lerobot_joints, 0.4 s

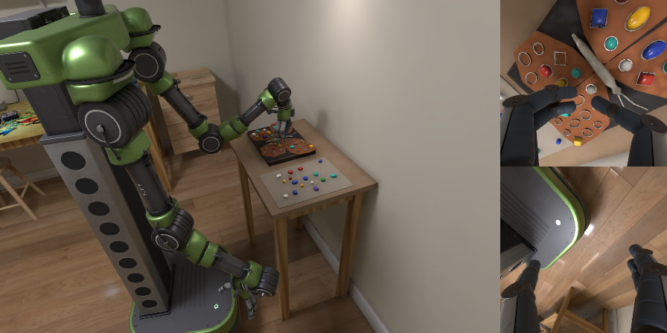R joints 17 0 57 15 -112 24, 257 -247 457, -29 8 -95, 73 -63 -28, 126, tips 0 -75 146, 12 74 147, -12 74 147. L joints 2 19 106 -25 -104 -137, 562 263 834, -10 -14 -99, 56 81 -17, 18, tips 0 19 129, 12 -17 131, -12 -17 131. Torso joints 500. Base. Camera 329 -868 1505, 5 81 -58, 99 -12 -9
{"right_j1.pos": 17.0, "right_j2.pos": 0.0, "right_j3.pos": 57.2, "right_j4.pos": 15.2, "right_j5.pos": -111.8, "right_j6.pos": 23.7, "right_grip.pos": 100, "right_thumb_x.pos": 0.0, "right_thumb_y.pos": -74.8, "right_thumb_z.pos": 145.6, "right_index_x.pos": 11.5, "right_index_y.pos": 73.6, "right_index_z.pos": 146.7, "right_middle_x.pos": -11.5, "right_middle_y.pos": 73.6, "right_middle_z.pos": 146.7, "left_j1.pos": 2.0, "left_j2.pos": 19.3, "left_j3.pos": 105.8, "left_j4.pos": -24.5, "left_j5.pos": -104.4, "left_j6.pos": -137.4, "left_grip.pos": 14, "left_thumb_x.pos": 0.0, "left_thumb_y.pos": 18.6, "left_thumb_z.pos": 129.3, "left_index_x.pos": 11.5, "left_index_y.pos": -16.7, "left_index_z.pos": 130.7, "left_middle_x.pos": -11.5, "left_middle_y.pos": -16.8, "left_middle_z.pos": 130.9, "t1.pos": 500.0, "forward.pos": 0.0, "left.pos": 0.0, "turn_left.pos": 0.0}

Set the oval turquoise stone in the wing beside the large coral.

{"right_j1.pos": 17.1, "right_j2.pos": 0.1, "right_j3.pos": 57.2, "right_j4.pos": 15.2, "right_j5.pos": -111.7, "right_j6.pos": 23.7, "right_grip.pos": 100, "right_thumb_x.pos": 0.0, "right_thumb_y.pos": -74.8, "right_thumb_z.pos": 145.6, "right_index_x.pos": 11.5, "right_index_y.pos": 73.6, "right_index_z.pos": 146.8, "right_middle_x.pos": -11.5, "right_middle_y.pos": 73.6, "right_middle_z.pos": 146.8, "left_j1.pos": -7.5, "left_j2.pos": 24.4, "left_j3.pos": 97.5, "left_j4.pos": -31.4, "left_j5.pos": -105.6, "left_j6.pos": -125.0, "left_grip.pos": 14, "left_thumb_x.pos": 0.0, "left_thumb_y.pos": 18.4, "left_thumb_z.pos": 129.2, "left_index_x.pos": 11.5, "left_index_y.pos": -16.9, "left_index_z.pos": 130.6, "left_middle_x.pos": -11.5, "left_middle_y.pos": -16.9, "left_middle_z.pos": 130.8, "t1.pos": 500.0, "forward.pos": 0.0, "left.pos": -0.1, "turn_left.pos": 0.0}
